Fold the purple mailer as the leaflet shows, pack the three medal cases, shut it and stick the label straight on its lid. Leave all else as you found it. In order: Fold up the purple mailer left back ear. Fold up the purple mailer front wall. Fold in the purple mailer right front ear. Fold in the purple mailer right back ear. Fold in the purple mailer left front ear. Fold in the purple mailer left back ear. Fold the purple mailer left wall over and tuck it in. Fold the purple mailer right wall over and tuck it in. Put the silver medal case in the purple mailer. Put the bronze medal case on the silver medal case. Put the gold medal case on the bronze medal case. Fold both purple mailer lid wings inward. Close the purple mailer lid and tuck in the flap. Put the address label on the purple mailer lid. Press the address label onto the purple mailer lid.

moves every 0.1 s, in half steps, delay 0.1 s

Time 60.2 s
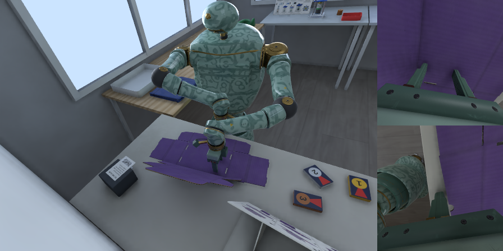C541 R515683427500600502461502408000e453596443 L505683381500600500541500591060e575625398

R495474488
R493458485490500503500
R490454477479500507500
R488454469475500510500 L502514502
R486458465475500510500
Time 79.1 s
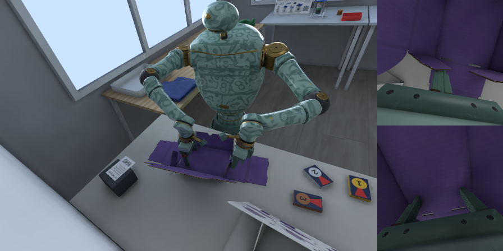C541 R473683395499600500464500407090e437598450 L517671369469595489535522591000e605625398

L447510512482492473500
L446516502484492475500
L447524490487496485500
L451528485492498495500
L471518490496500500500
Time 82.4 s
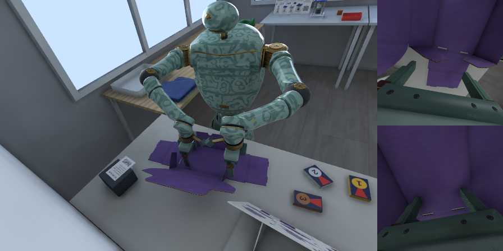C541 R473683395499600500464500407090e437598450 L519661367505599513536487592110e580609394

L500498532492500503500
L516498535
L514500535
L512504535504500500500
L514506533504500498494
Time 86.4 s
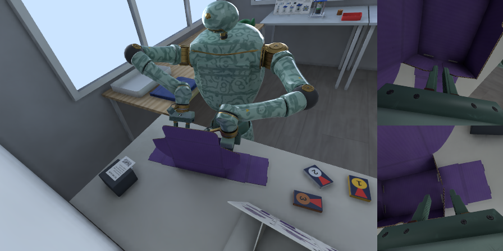C541 R465660408482587453406500535045e424574468 L518666381501600500534500594013e589612394

hold
R491530479
R483558461500502500496e494558478
R485558463e493560479
R490542475500500500497
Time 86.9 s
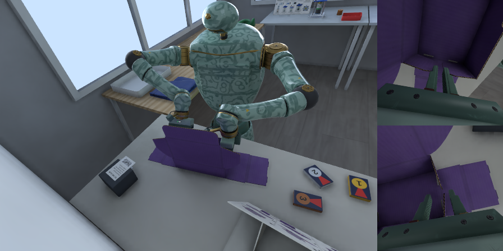C541 R462669403481587454407499536041e423581465 L518666381501600500534500594012e589612394

R495532480
R495532482e499532492
R497520488e494528498
hold
hold
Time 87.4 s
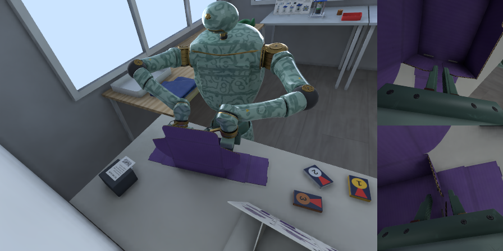C541 R460676399482587454407499536038e423590462 L518666381501600500534500594012e589612394

R500500500500500500496
hold
R500502500500500500496
R500502500500500500496
R500500500500500500496
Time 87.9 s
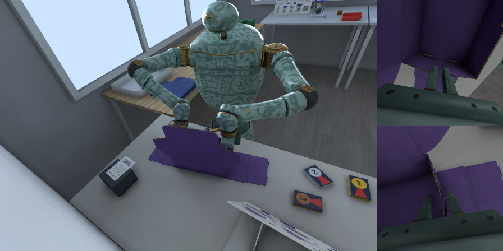C541 R461676399481587453407499536030e423590462 L518666381501600500534500594012e589612394

R500500498500500500496
R498500498500500500496
R500500500500500500496
R500500500500500500496
R500500498500500500496
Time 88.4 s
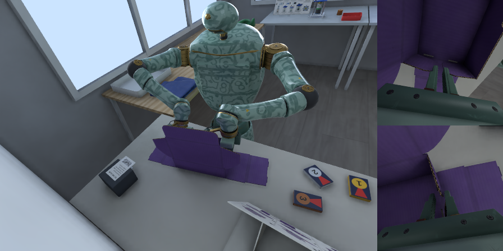C541 R460676399481586453407499536020e423590462 L518666381501600500534500594013e589612394

R500500498500500500496
R500500500500500500496
R500502500500500500496
R500502498500500500496
R500500498502500500497
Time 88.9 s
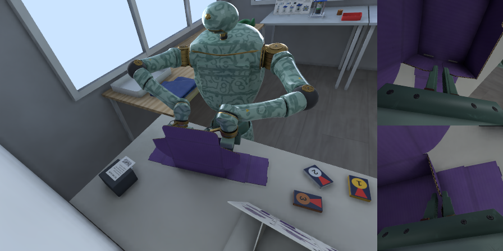C541 R460676399481586453407499536010e423590462 L518666381501600500534500594013e589612394

R500500500502500500497
hold
R500500500500500500497
hold
hold
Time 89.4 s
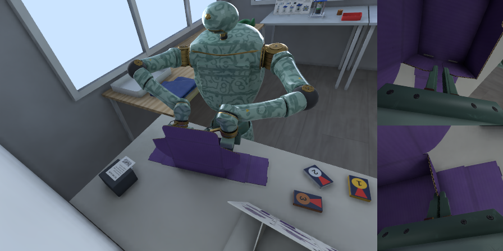C541 R461676399481587454407499536002e423590462 L518666381500600500534500594013e589612394

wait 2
R498502500500500500506 L502508498
R498506500 L510484497502492500500
R498510500 L518458495504484500497
R498514500 L527458492506476500500
R498518500 L535478490508468501500
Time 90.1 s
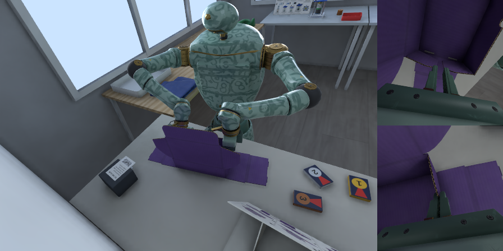C541 R461676399481587454407499536003e423590462 L520662380500600501528499596009e591609394

R498522500 L539488489510464501500
R498524502500500500506 L539488489510466499497
R496522502 L539488491508466499500
R498520502 L539490491508466501497
R498518502 L539494489510464503500
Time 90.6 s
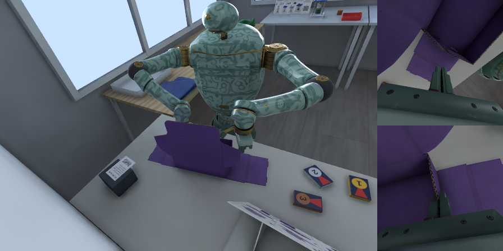C541 R461679399482587453407500536003e423592462 L531658377499600509496491600002e600605395

L535498488510466503500
R498512502 L533502490510466503500
L531504488510466505500
L531508488508466507500
L529510488508466507500
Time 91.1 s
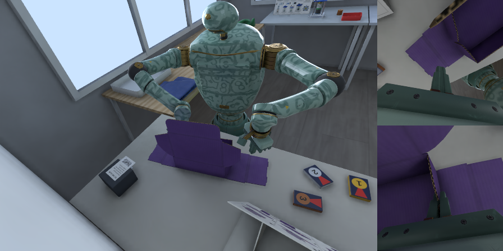C541 R461679399482587453407500536003e423593461 L541657374491598517464481591000e611604397

L527510488510468507500
L527510486509468509500
L529510486507466509500
L529510486507466509500
L527510488509468509500
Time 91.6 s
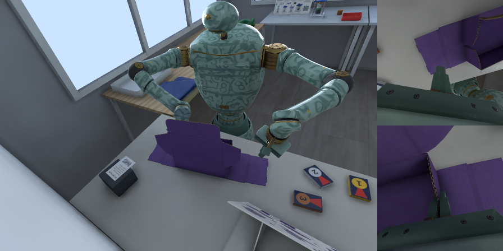C541 R461679399482587453407500536003e423593461 L549660370478596520438471573000e620607401

L527510488510466507500
L527510486508466507500
L527510484507466509500
L529510486509466509500
L527508486508470507500
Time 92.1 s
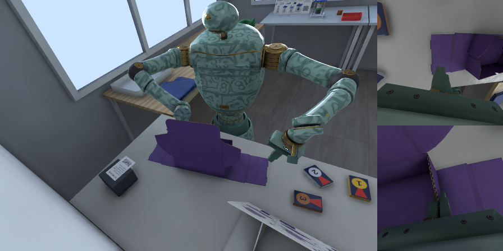C541 R461679399482587453407500536003e423593461 L557663366465592518421461547000e629609406

L517506491504480504500
hold
hold
hold
hold
hold
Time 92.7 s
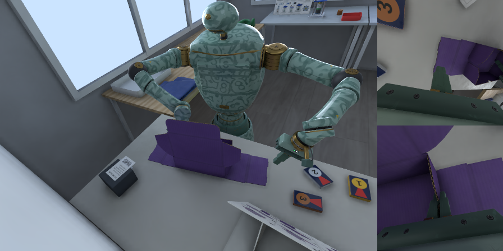C541 R461680399482587453407500536003e423593461 L560664365459590516416456533000e633610408

L498498502
hold
hold
hold
R498510502495500488490 L498504502502500502500
R496510502490500473500 L496510502504500506500
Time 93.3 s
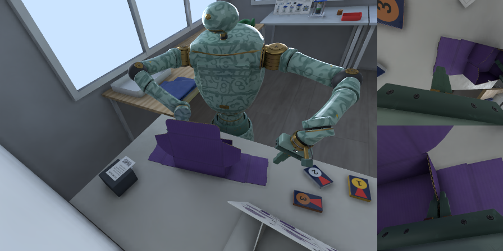C541 R461680399483587453407501536003e423593461 L560664365459590516416456533000e633610408

R496510504488500467500 L494512502502500506500
R496510504490500469500 L490512503502500506500
R498510502493500481500 L465508514503500508500
R498510502 L440500522503500510520
L449480519507500517500
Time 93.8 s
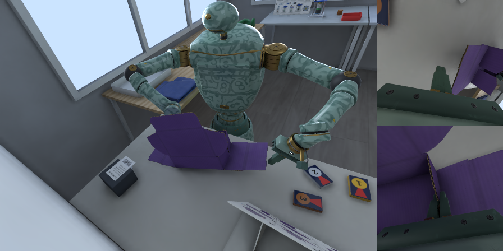C541 R460680399503584445410525534002e412599472 L554667367453586519420449531000e632612408

L469462512510500525540
L473464510512500531530
L467480512512500535528
L457498515512500535500
L449512519512500531500
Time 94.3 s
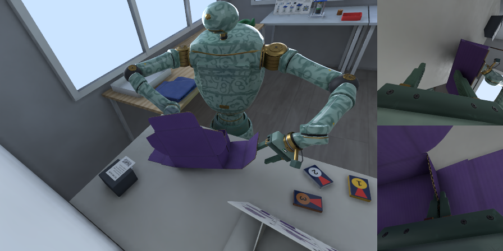C541 R460680399503583445410526534002e412600473 L545660371432569526436427525067e632615408

L463514513507500519500
L486508505502500506500
hold
L498502502
L492504503502500500492
